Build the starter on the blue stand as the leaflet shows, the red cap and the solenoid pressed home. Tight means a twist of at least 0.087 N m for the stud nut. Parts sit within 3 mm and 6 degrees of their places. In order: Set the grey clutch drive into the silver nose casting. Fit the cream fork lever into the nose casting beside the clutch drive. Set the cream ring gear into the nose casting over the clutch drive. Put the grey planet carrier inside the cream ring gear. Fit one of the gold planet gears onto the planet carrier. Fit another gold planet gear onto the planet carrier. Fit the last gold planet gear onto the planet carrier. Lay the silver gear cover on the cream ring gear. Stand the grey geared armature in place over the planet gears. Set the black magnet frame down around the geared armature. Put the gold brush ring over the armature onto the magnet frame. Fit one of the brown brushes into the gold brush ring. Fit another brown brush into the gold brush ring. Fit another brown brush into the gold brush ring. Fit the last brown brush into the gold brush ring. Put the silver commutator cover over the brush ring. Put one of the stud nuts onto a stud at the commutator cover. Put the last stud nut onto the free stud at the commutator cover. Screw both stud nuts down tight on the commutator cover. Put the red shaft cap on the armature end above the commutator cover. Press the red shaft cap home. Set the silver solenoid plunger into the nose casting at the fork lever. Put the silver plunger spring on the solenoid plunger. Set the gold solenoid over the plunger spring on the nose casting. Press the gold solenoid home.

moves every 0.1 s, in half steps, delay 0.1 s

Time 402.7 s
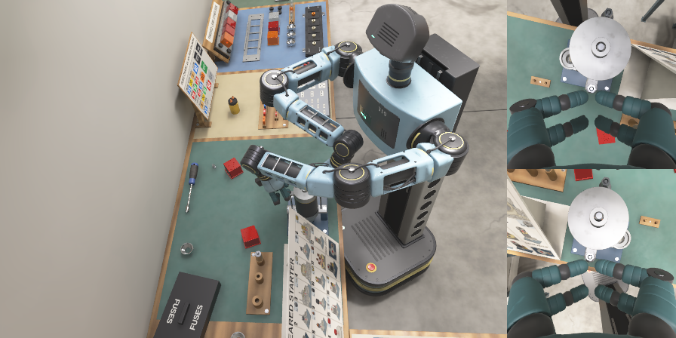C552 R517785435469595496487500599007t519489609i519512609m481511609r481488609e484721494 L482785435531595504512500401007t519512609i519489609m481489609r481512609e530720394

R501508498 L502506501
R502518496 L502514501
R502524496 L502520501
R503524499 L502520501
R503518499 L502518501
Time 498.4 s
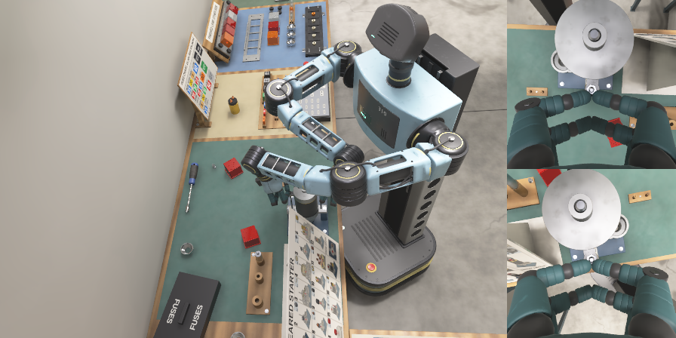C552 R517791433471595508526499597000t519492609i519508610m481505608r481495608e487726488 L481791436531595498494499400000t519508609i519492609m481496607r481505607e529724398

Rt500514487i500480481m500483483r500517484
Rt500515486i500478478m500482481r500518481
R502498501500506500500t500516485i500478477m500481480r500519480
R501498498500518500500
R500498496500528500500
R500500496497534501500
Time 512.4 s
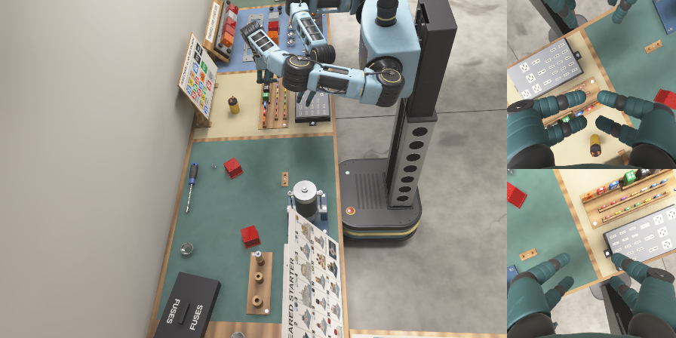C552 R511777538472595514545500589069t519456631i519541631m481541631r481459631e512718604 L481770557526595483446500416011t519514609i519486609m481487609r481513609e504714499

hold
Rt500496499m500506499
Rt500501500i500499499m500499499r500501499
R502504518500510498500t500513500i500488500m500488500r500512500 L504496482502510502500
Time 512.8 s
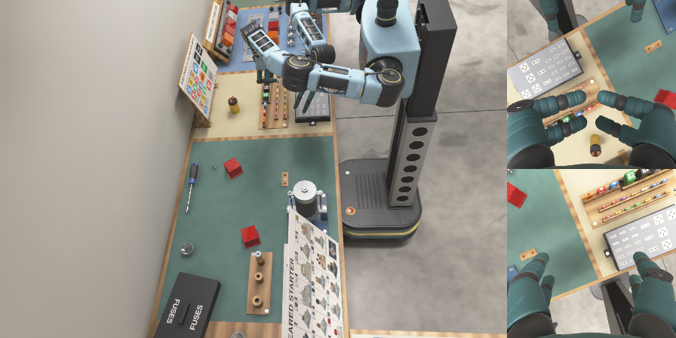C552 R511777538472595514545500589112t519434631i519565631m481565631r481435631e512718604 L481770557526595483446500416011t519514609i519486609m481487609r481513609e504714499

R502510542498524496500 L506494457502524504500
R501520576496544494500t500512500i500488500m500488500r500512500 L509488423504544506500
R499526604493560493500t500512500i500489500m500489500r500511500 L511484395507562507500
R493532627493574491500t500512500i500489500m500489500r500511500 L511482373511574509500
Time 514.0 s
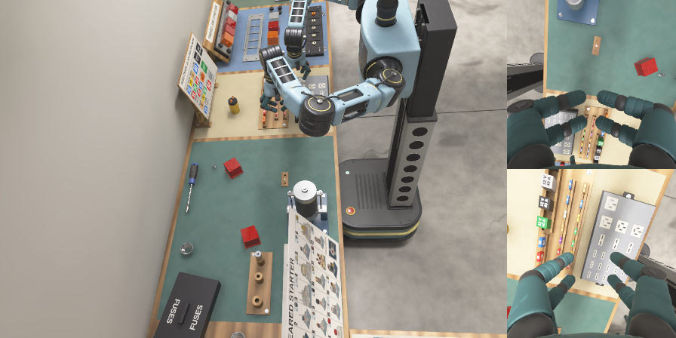C552 R502790585498599514599500512047t519469631i519533632m481531631r481468631e530728649 L484764508500599487400500499011t519514609i519486609m481487609r481513609e516711445

R499538651488584503500t500503499i500495499m500495499r500505499 L511482350512586495500
R511538650488584505500t500498500i500501500m500501500r500499500 L512482356512582495500
R521536649488586505500 L510484365511578493500
R531536648489586507500i500505501m500505501r500495501 L510486385507562493500
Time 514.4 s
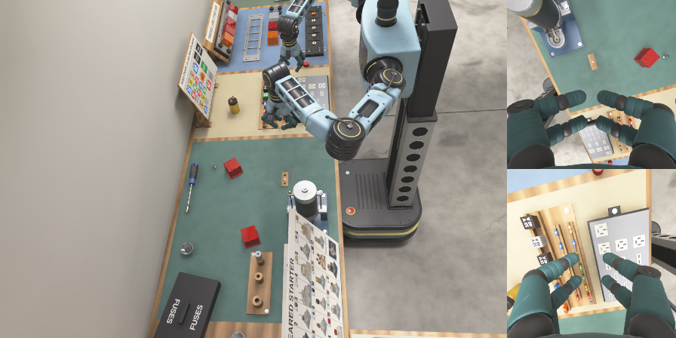C552 R501797609502600506594500466034t519474630i519524630m481524630r481476630e549730663 L485761485497600495410500544011t519514609i519486609m481487609r481513609e533716427

R541538645491584509500 L508488407504544496500
R548540642491584511500 L505492439502526498500
R552542638493584511500 L503496466500512498500
R545554623493580511500
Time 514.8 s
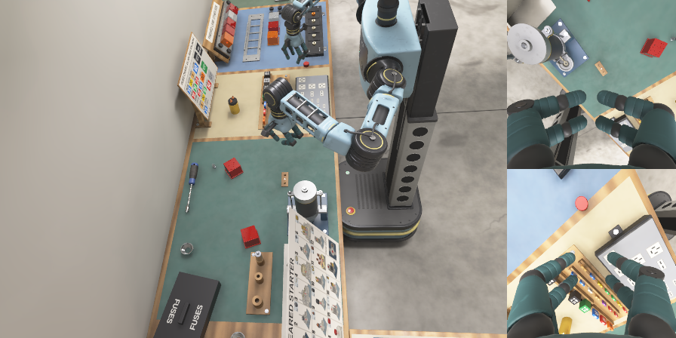C552 R506803631499600499569500427042t519471631i519529631m481528631r481471631e571730670 L487759469499600500426499568011t519514609i519486609m481487609r481513609e544720421

R531570602495574510500
R518578569497554508500
R509574539
R506552518500514502500
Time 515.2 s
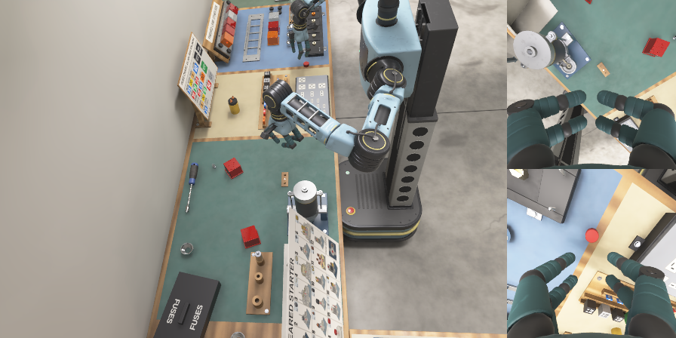C552 R512813649493600497534499406042t519471631i519529631m481529631r481471631e583729670 L487759468500600500428500569011t519514609i519486609m481487609r481513609e545721420

L502498500
R502510500
hold
hold
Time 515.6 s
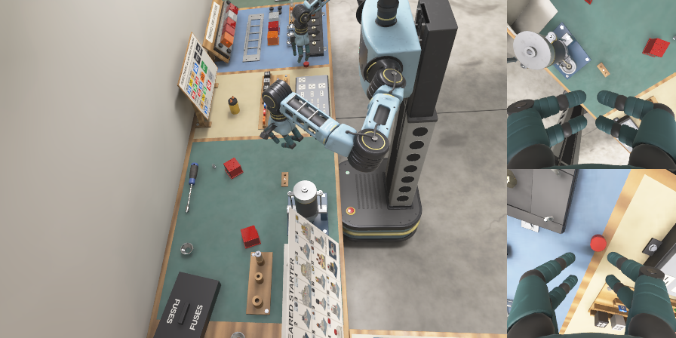C552 R512819651492600497528500404042t519471631i519529631m481529631r481471631e582729670 L487759468500600500428500569011t519514609i519486609m481487609r481513609e545721420

hold
R507510491
R513524483
R512540481
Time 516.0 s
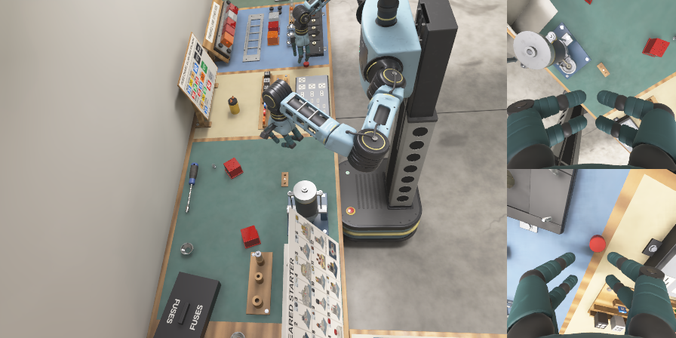C552 R512820651492600497528500404042t519471631i519529631m481529631r481471631e582729670 L487759468500600500428500569011t519514609i519486609m481487609r481513609e545720420

R509548485
R505546494502500502500
R504536498
R504522500
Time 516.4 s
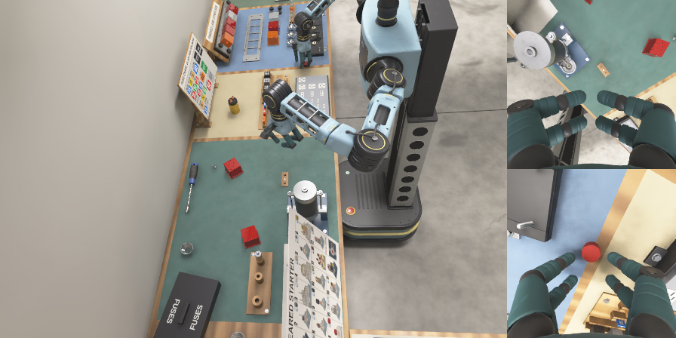C552 R513828648492600498528500404042t519471631i519529631m481529631r481471631e579731670 L487759468500600500428500569011t519514609i519486609m481487609r481513609e545720420

hold
hold
hold
hold
Rt500511500i500488500m500489500r500512500
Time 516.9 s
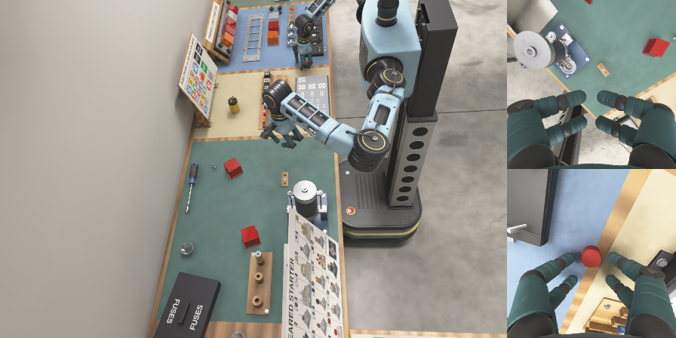C552 R514830649491600498528501404042t519471631i519529631m481529631r481471631e579732670 L487759468500600500428500569011t519514609i519486609m481487609r481513609e545720420

hold
Rt500511500i500489500m500489500
Rt500504499i500494498m500494498r500506498
Rt500508497i500486495m500488496r500512496
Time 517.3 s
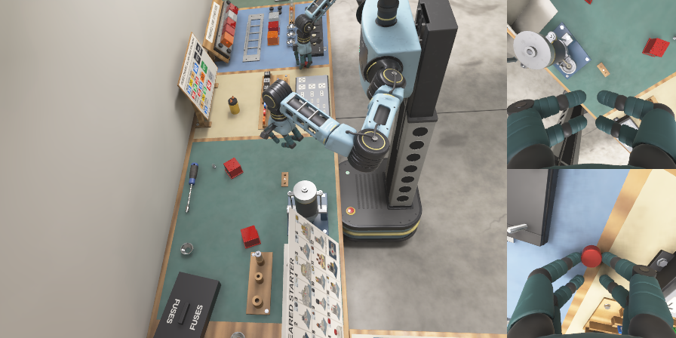C552 R514830649491600498528501404024t519480631i519521632m481518631r481482631e579732670 L487759468500600500428500569011t519514609i519486609m481487609r481513609e545720420

Rt500513495i500478491m500482492r500518492
Rt500513495i500478491m500483493r500517493
R500496500t500515494i500476490m500487494r500513494
R500486500m500491496r500509496
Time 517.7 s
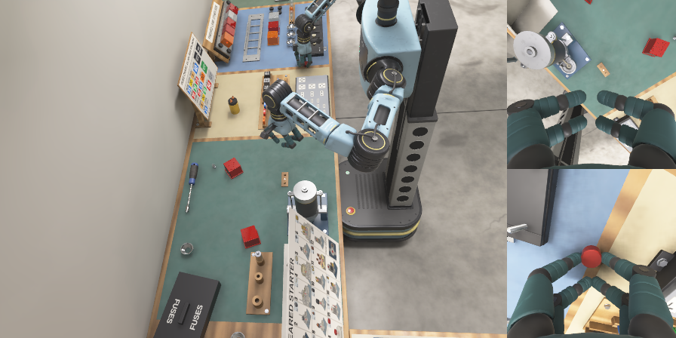C552 R514830649491600498528501404022t519481630i519519631m481506626r481494626e579732670 L487759468500600500428500569011t519514609i519486609m481487609r481513609e545720420

R502470500t500515495
R502446498
R502420498500498500500
R499398486500494500500
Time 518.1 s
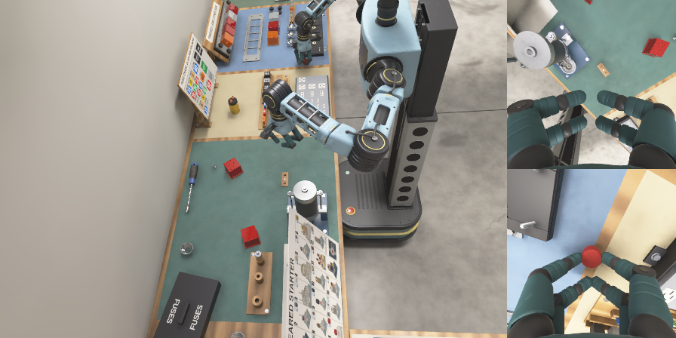C552 R514824649491600498528501404022t519481630i519519631m481506626r481494626e580731670 L487759468500600500428500569011t519514609i519486609m481487609r481513609e545720420

R489386467500490500500
R479392438500486498500
R462410409500484498500
R454428388500484498500
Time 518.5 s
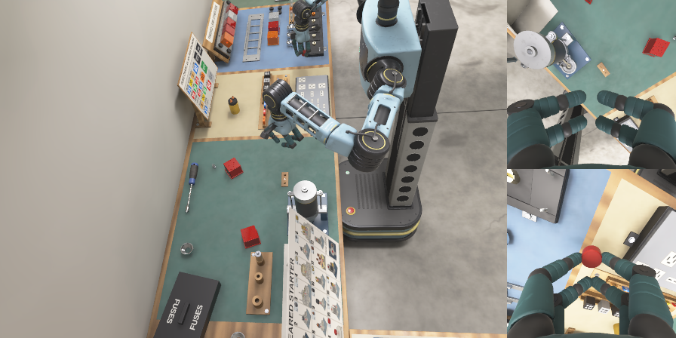C552 R512808643491600498533501405022t519481630i519519631m481506626r481494626e584728670 L487759468500600500428500569011t519514609i519486609m481487609r481513609e545720420

R451442374500482500500e401506494 Le500500502
R456448367498482500500
R464450363500482500500
R474450362500484500500
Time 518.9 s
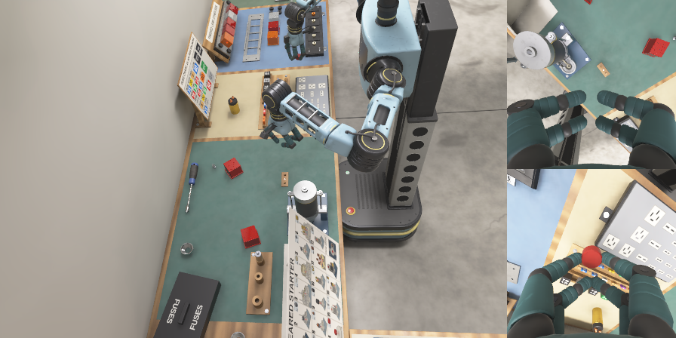C552 R503797621492600497543501409022t519481630i519519631m481506626r481494626e567729669 L487759468500600500428500569011t519514609i519486609m481487609r481513609e545720420

R484452359498484500500
R494452358498482500500e388490455
R504452357498482500500e389484447
R514452360498482500500 Le502496500
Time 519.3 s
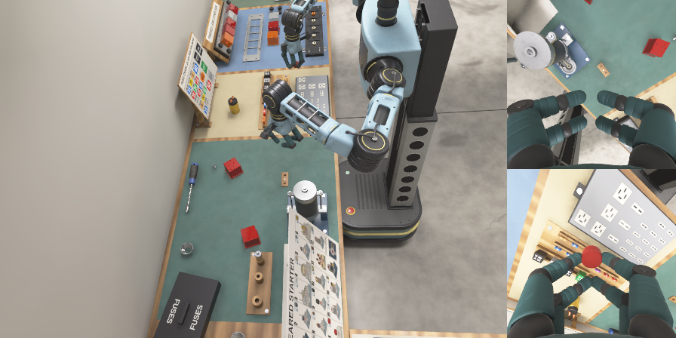C552 R501791601493600497550501413022t519482630i519519631m481506626r481494626e553729665 L487759468500600500428500569011t519514609i519486609m481487609r481513609e545720420

R524452361498482502500
R534450363498482500500
R544452364498482500500
R553452369498484500500
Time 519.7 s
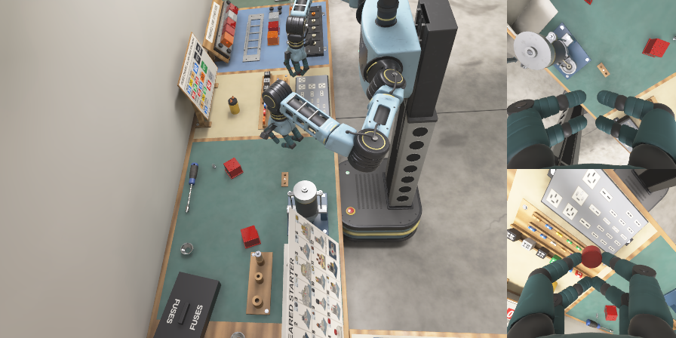C552 R504783579493600496558501418022t519481630i519519631m481506626r481494626e536726654 L487759468500600500428500569011t519514609i519486609m481487609r481513609e545720420

R561452372498484500500
R570452378498484500500
R578450381498482500500e438464391
R577450387498482498500e448462388
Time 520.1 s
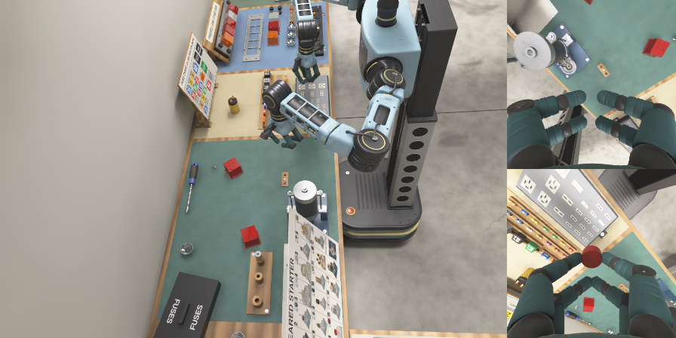C552 R513775558493600495565501424022t519481630i519519631m481506626r481494626e523722639 L487759467500600500428500569011t519514609i519486609m481487609r481513609e545720420

R567446394498484498500e458462389
R553444411498486498500
R535446435498488500500
R519456460498492500500
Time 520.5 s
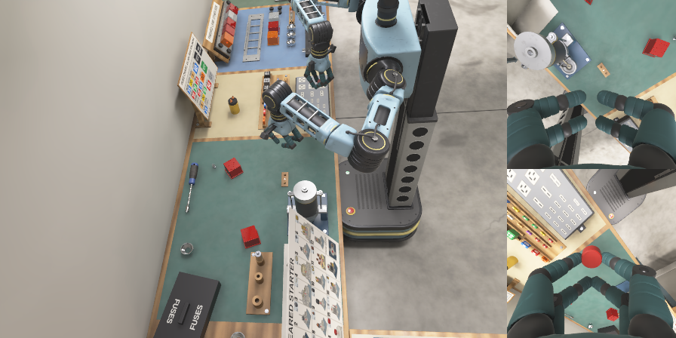C552 R524766541493600495572501430022t519481630i519519631m481506626r481494626e515715619 L487759467500600500428500569011t519514609i519486609m481487609r481513609e545720420

R508472481
hold
hold
R502498502
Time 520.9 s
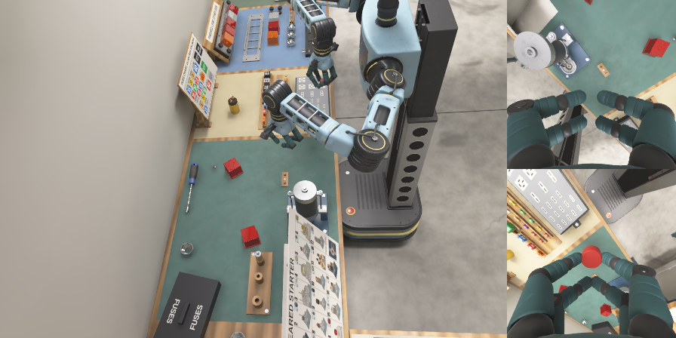C552 R525763538493600494573501432022t519481630i519519631m481506626r481494626e514713616 L487759468500600500428500569011t519514609i519486609m481487609r481513609e545720420

hold
hold
hold
hold
R502500504
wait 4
B503505505
